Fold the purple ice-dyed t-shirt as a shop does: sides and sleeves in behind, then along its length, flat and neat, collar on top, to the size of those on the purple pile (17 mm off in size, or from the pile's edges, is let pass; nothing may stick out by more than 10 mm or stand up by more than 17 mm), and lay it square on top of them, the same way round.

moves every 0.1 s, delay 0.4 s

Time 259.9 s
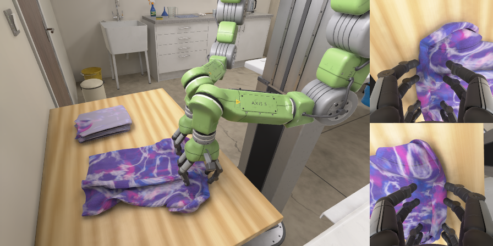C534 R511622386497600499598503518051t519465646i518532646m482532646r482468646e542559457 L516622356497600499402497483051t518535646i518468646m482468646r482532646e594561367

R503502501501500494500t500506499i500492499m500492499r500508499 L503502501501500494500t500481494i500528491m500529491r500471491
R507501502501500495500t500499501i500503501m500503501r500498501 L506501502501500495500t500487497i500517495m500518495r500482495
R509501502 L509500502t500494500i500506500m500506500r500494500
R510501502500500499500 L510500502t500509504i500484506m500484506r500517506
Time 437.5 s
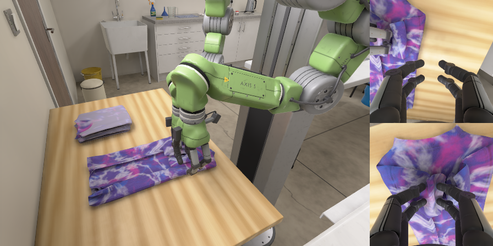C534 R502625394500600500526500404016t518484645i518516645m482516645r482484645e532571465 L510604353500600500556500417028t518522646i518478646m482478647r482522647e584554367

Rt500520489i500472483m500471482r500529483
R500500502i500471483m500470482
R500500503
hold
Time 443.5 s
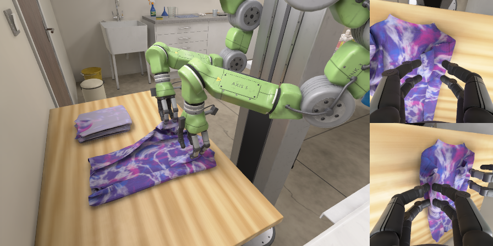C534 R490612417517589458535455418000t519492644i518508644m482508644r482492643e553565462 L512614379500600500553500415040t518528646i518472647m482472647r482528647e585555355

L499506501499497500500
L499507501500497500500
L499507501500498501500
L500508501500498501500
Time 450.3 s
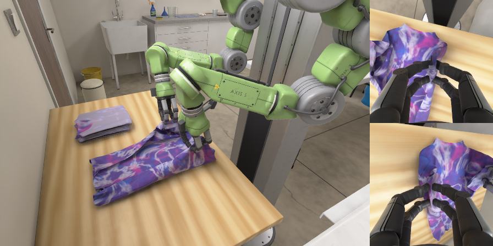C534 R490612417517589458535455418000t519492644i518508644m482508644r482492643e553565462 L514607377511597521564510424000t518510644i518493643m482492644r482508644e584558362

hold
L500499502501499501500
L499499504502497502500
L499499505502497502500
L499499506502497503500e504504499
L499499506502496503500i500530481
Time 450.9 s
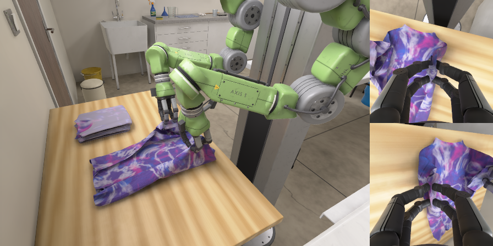C534 R490612417517589458535455418000t519492644i518508644m482508644r482492643e553565462 L514607377511597522564510424000t518510644i518493643m482492644r482508644e583557363

L498499507503496503500
L498500507503496504500
L499501508503496504500
L499502508502495504500
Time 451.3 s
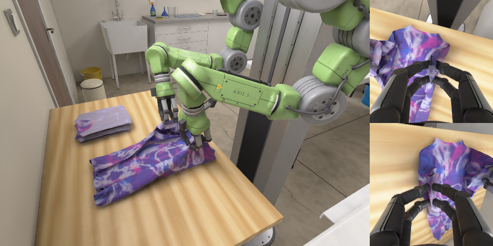C534 R490612417517589458535455418000t519492644i518508644m482508644r482492643e553565462 L514607379507597525567514427000t518510644i518493643m482492644r482508644e585558362

L498502508502495505500
L498503508502495505500
L499504508502495505500
L499505509502495505500
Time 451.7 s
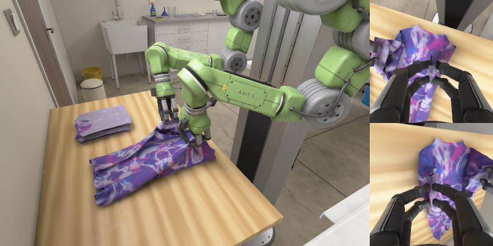C534 R490612417517589458535455418000t519492644i518508644m482508644r482492643e553566462 L513607382500596529570520432000t518510644i518493643m482491644r482508644e588560362

L498505508501495506500
L498506508501495506500
L499506508501495505500
L499507507501496505500
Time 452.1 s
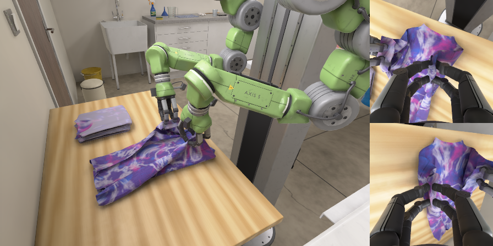C534 R490612417517589458535455418000t519492644i518508644m482508644r482492643e553566462 L512608386492595531573527437000t518510644i518493643m482491644r482508644e592561360

L498507507501496505500
L498507507501496505500
L499507506500496505500
L500508505500497505500
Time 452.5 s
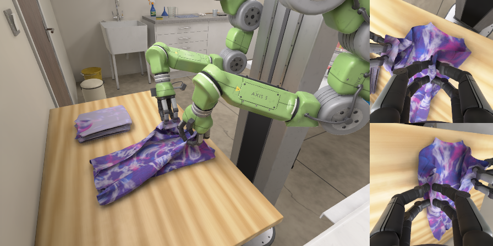C534 R490612417517589458535455418000t519492644i518508644m482508644r482492643e553566462 L511610389482593531575533443000t518510644i518493643m482491644r482508644e597561357

L499507505500497505500
L499506505500497504500
L499506504501498504500
L499506503501498504500
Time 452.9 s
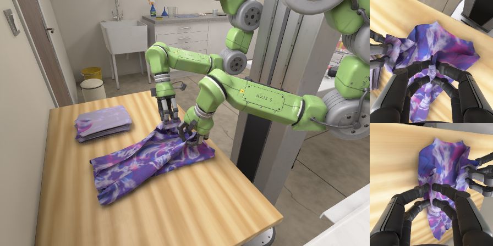C534 R490612417517589458535455418000t519492644i518508644m482508644r482492643e553566462 L510614392474592530576539447000t518510644i518493643m482491644r482508644e600561352

L500506503500498503500
L500505503500499503500
L500505502500499503500
hold
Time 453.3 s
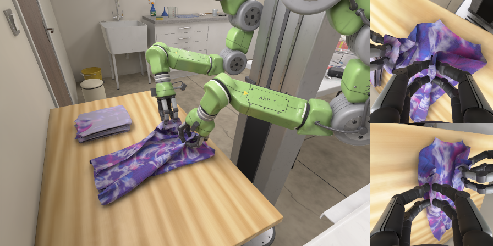C534 R490612417517589458535455418000t519492644i518508644m482508644r482492643e553566462 L509616394467590529575543450000t518510644i518493643m482491644r482508644e601561347

hold
hold
L500500501
hold
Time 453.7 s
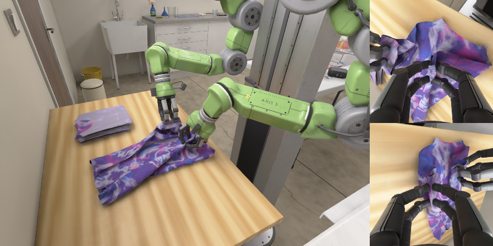C534 R490612417517589458535455418000t519492644i518508644m482508644r482492643e553566462 L509619395463588528574547452000t518510644i518493643m482491644r482508644e601561344

hold
hold
hold
L500500499
L500500497
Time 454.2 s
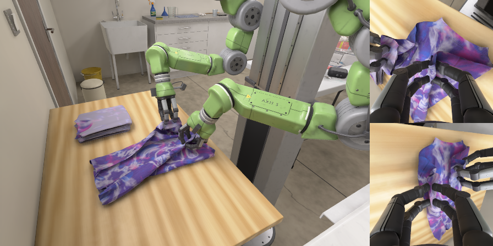C534 R490612417517589458535455418000t519492644i518508644m482508644r482492643e553566462 L509619395462588528574547452000t518510644i518493643m482491644r482508644e601561343

L501500497e503502502
Re500501500 L501501497499500500500e503505501
L500502497499500501500
L499502497499500501500
L500503497499499500500
L499503498498499500500
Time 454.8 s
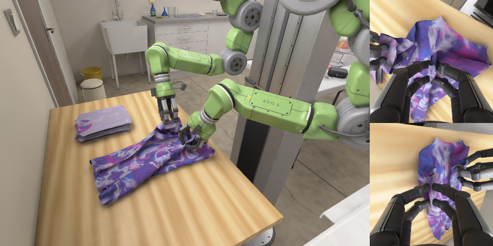C534 R490612417517589458535455418000t519492644i518508644m482508644r482492643e553566462 L509619394462588528574547452000t518510644i518493643m482491644r482508644e602561344

L499504498498499499500
L499504498498499499500
L500504498498499498500
L500503498497499496500
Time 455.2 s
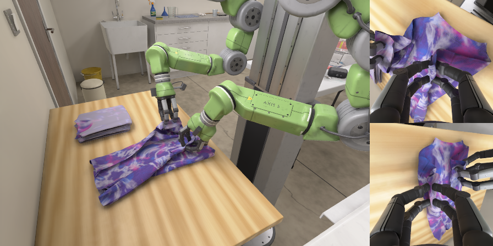C534 R490612417517589458535455418000t519492644i518508644m482508644r482492643e553566462 L509620393462588526574547452000t518510644i518493643m482491644r482508644e603562344

L500503498496500495500
L499503498496500494500
L500503497495500492500
L499502498494500491500
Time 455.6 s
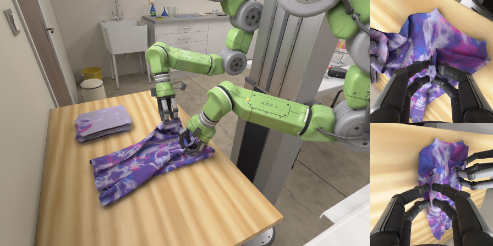C534 R490612417517589458535455418000t519492644i518508644m482508644r482492643e553566462 L509622392464590523576543451000t518510644i518493643m482491644r482508644e601562344

L500502499493500490500
L500502499493500489500
L499502499493500489500
L499502499493500490500
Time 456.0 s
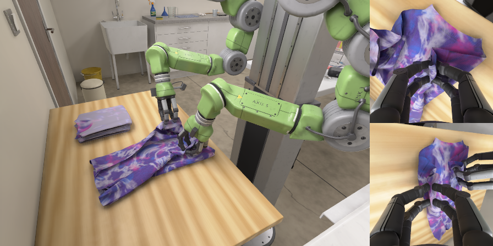C534 R490612417517589458535455418000t519492644i518508644m482508644r482492643e553566462 L509623390473595517579532449000t518510644i518493643m482491644r482508644e597564346

L499501500496500493500r500468479
L500500500
hold
hold
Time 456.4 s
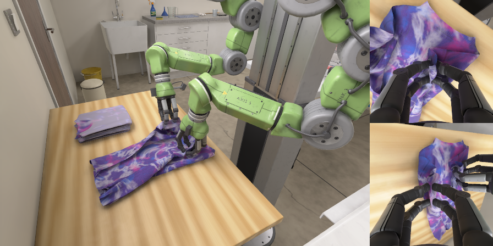C534 R490612417517589458535455418000t519492644i518508644m482508644r482492643e553566462 L509624390487599508583515446000t518510644i518493643m482492644r482508644e587567350

hold
hold
hold
hold
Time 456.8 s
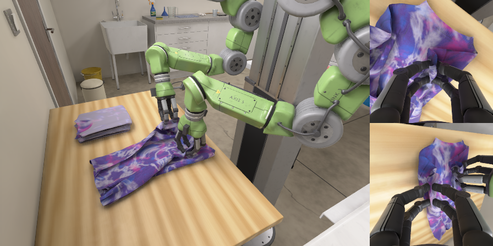C534 R490612417517589458535455418000t519492644i518508644m482508644r482492643e553566462 L509624390491599506583510446000t518510644i518494643m482492644r482508644e583567352

Re500494500 L500498500500500501500e502492499
L500495500501500501500e504491498
L501493500502500502500e505494499
L501493499e505499499
L501491498502501501500e504498501
L500491497502501500500e504498503
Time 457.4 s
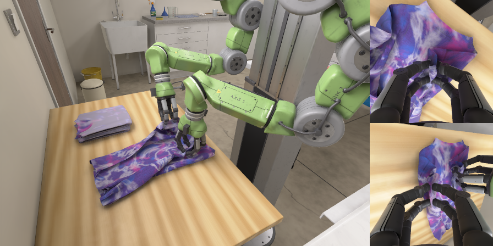C534 R490611417517589458535455418000t519492644i518508644m482508644r482492643e553565462 L509624390491599506583511446000t518510644i518494643m482492644r482508644e584566352

L501491496503502499500
L501491496503502498500
L501491495502503497500
L501491494502503496500
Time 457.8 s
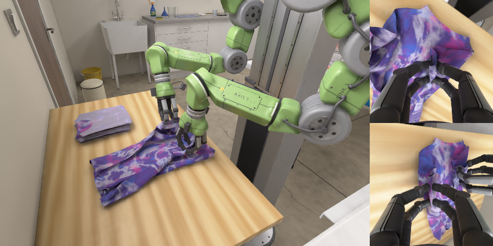C534 R490612417517589458535455418000t519492644i518508644m482508644r482492643e553564462 L510620389489599509583514445000t518510644i518493643m482492644r482508644e586564351

L502492493502504495500
L502492492502504495500
L502493491502504494500
L502493491502505494500
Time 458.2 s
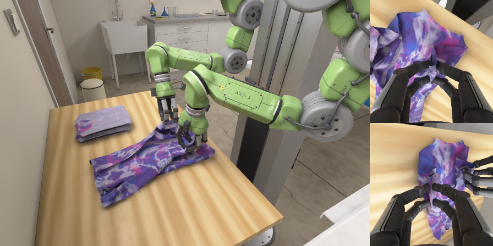C534 R490612417517589458535455418000t519492644i518508644m482508644r482492643e553564462 L510617387493599513581513443000t518510644i518493643m482492644r482508644e587563354

L502494491501505494500
L502494490501505494500
L503495490501505494500
L504496490501506495500
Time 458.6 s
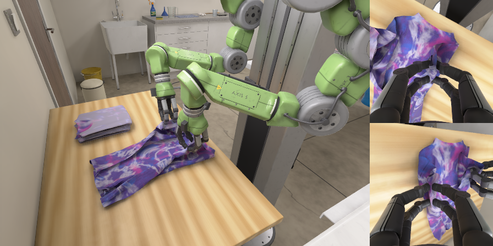C534 R490612417517589458535455418000t519492644i518508644m482508644r482492643e553564462 L511614384501599517579509439000t518510644i518494643m482492644r482508644e586562357

L503497490500505495500
L503498490500505496500
L503499491500505497500
L504499492500504497500
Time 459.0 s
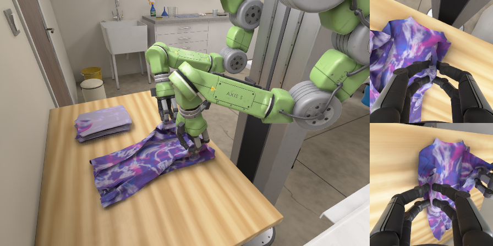C534 R490612417517589458535455418000t519492644i518508644m482508644r482492643e553564462 L513611380510598518574505433000t518510644i518494643m482492644r482508644e582560360

L503500493499503498500
L503500493499503499500
L503500494500503499500
L503500495500502499500
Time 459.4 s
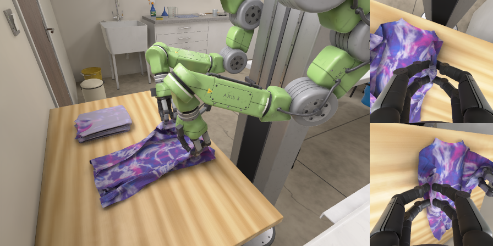C534 R490612417517589458535455418000t519492644i518508644m482508644r482492643e553564462 L514611376517597518569501428000t518510645i518494643m482492644r482508644e580559362

L502501497
hold
hold
hold
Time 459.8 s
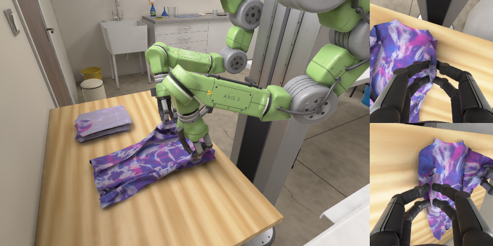C534 R490612417517589458535455418000t519492644i518508644m482508644r482492643e553564462 L516610373519597517566500425000t518510645i518494643m482492644r482508644e580558363

hold
L499498501501499501500
L499496503502498502500
L499496504503498502500
L499496504503497502500
L498497505503496503500
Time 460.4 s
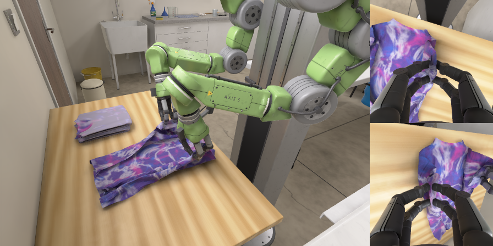C534 R490612417517589458535455418000t519492644i518508644m482508644r482492643e553564462 L516611373519597517566500425000t519510645i518494643m482492644r482508644e580558363

L498498505503496503500
L498499506503496503500
L497500507503495504500
L497502507503495504500
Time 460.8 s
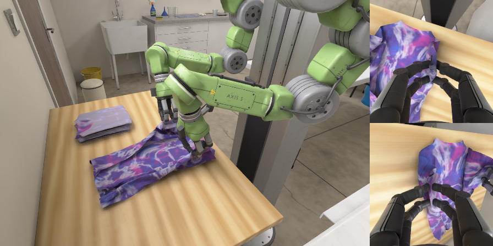C534 R490612417517589458535455418000t519492644i518508644m482508644r482492643e553564462 L515609374515597521569505428000t518510644i518494643m482492644r482508644e581558363

Re500499500 L497502507503494504500e508508500
L497503508503494505500
L498504508502494506500
L498505508502494506500
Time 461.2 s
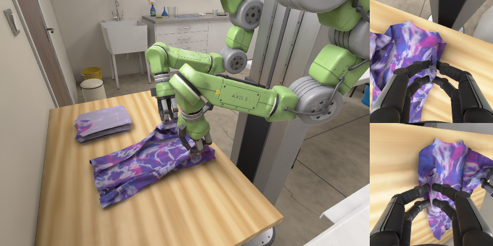C534 R490612417517589458535455418000t519492644i518508644m482508644r482492643e553564462 L514609377509596526573511433000t518510644i518494643m482492644r482508644e584559364

L498506507502494506500
L497506507502493507500
L498506507501494508500
L498506507501494508500
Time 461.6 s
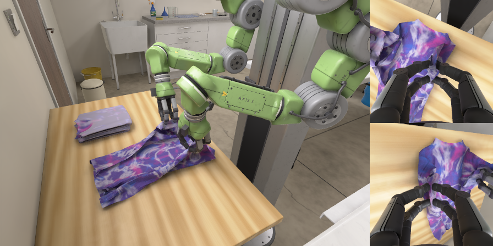C534 R490612417517589458535455418000t519492644i518508644m482508644r482492643e554564462 L512610380500596529577519440000t518510644i518494643m482492644r482508644e588562363

L498506507500494507500
L498506507500495507500
L499506506500495507500
L499506505500495507500
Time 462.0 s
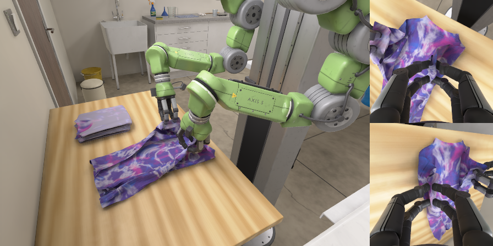C534 R490612417517589458535455418000t519492644i518508644m482508644r482492643e554564462 L511613383487594530580528447000t518510644i518493643m482492644r482508644e594563362

L499506505500496506500
L499506505500496505500
L498506505499496505500
L498505505499496504500
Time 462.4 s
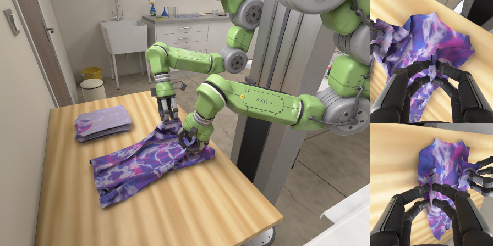C534 R490612417517589458535455418000t519492644i518508644m482508644r482492643e554564462 L510616386476593529581536453000t518510644i518493643m482492644r482508644e600562358

L499504505500497504500
L499504504500498503500
L499504503500498502500
L499504503499497502500
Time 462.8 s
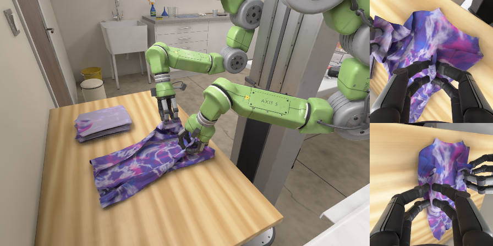C534 R490612417517589458535455418000t519492644i518508644m482508644r482492643e554564462 L509618388468591526581541457000t518510644i518493643m482492644r482508644e603561353

L500504502498497502500
L501504500497499500500
L501505499496499497500
L502505499495499495500
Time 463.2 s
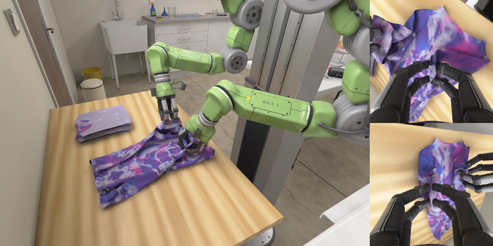C534 R490612417517589458535455418000t519492644i518508644m482508644r482492643e554564462 L508620389464590525581544460000t518510644i518493643m482492644r482508644e603561348

L502505499494498493500
L502504499494499491500
L502504498494499490500
L501503499494499489500
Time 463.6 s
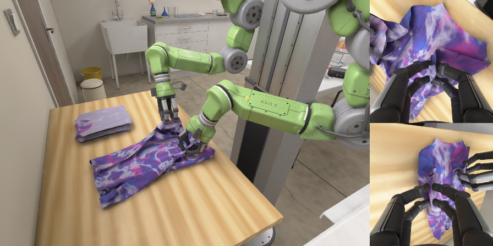C534 R490612417517589458535455418000t519492644i518508644m482508644r482492643e554564462 L509622389464591519582541460000t518510644i518493643m482492644r482508644e601561345

L500502500495498489500t500477487
L498501501496499490500
L497501502496499492500
L497500503497500494500
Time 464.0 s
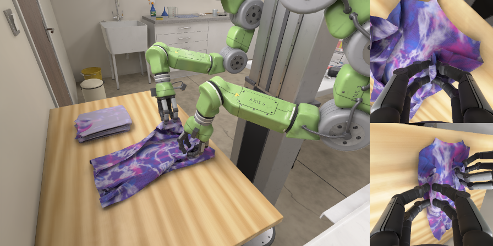C534 R490612417517589458535455418000t519492644i518508644m482508644r482492643e554564462 L510624388476596511587526458000t518510644i518493643m482492644r482508644e594564346

L497500504498500495500
L496500504498500495500
L495500505498500496500
L495499505498500497500
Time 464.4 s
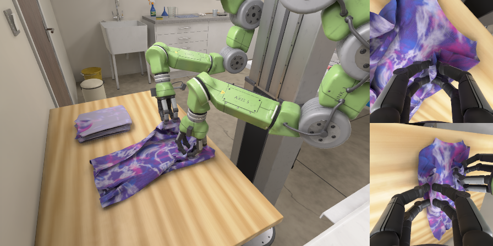C534 R490612417517589458535455418000t519492644i518508644m482508644r482492643e554564462 L509624389489599505590512458000t518510645i518494643m482492644r482508644e586566350

L496499504498500497500
L497500503
L499501502
L499500501
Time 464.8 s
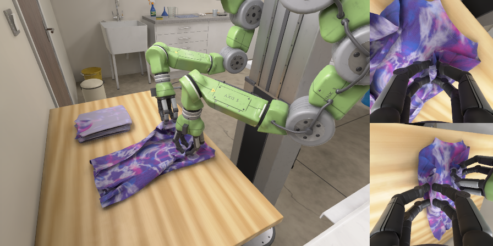C534 R490612417517589458535455418000t519492644i518508644m482508644r482492643e554564462 L508624390495600502591506458000t518510645i518494643m482492644r482508644e580567353

Le500512500
hold
Le501508499
Le501505499
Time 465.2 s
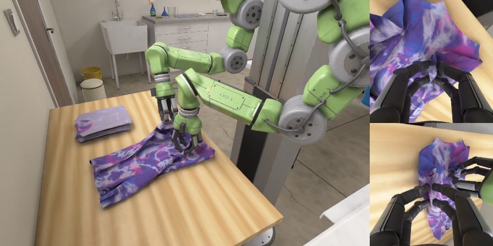C534 R490612417517589458535455418000t519492644i518508644m482508644r482492643e554564462 L507624391497600501591503458000t518510645i518494643m482492644r482508644e576567355

Le501505499
Le501505499
hold
R500500501500499499500 L500500500499500498500
R499500501500498498500 L499500500499500497500
R498499502501498497500e491504497 L499500500
R498499502501497497500 L500501500
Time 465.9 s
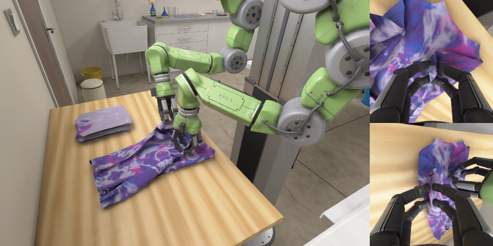C534 R490612417517589458535455418000t519492644i518508644m482508644r482492643e554564462 L507624391497600501591503458000t518510645i518494643m482492644r482508644e576569355

R498500502501497497500
R498500502501497496500 L500501501
R498500503501496496500
R498500503501496497500e489502497 L500501500e500499500
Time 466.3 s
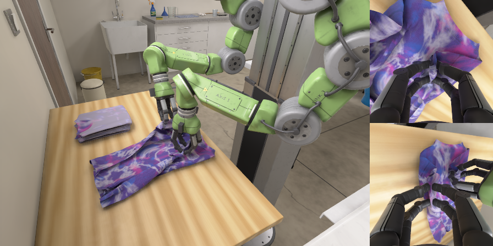C534 R490611418521589459536454419000t519492644i518508644m482508644r482492643e551564462 L507625391499600500591500458000t518510645i518494643m482492644r482508644e575569356

hold
R500499501500499499500
L501500500
R500500500
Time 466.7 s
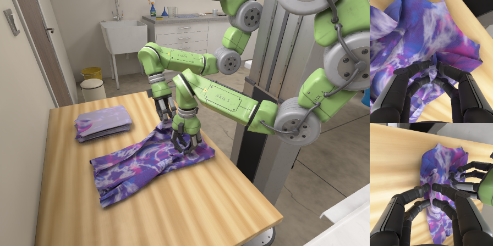C534 R489612419528588462538453420000t519492644i518508644m482508644r482492643e547564460 L507625391499600500591500458000t518510645i518494643m482492644r482508644e575569356

hold
L500501500
Re501505501
hold
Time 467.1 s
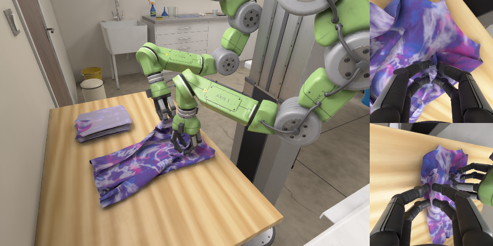C534 R489611419529588462538453420000t519492644i518508644m482508644r482492643e545565460 L507625391500600500591500458000t518510645i518494643m482492644r482508644e575569356

hold
R500499501500499499500 L500500501500501500500t500483492i500522488m500524487r500476487
R500499501500498498500 L499500501500503500500t500496498i500504498m500507497r500494497
R499500502501498497500 L499500502500503500500t500505502i500491503m500493502r500507502
R499500502501498497500 L498500502500503500500t500506502i500489504m500492503r500509503
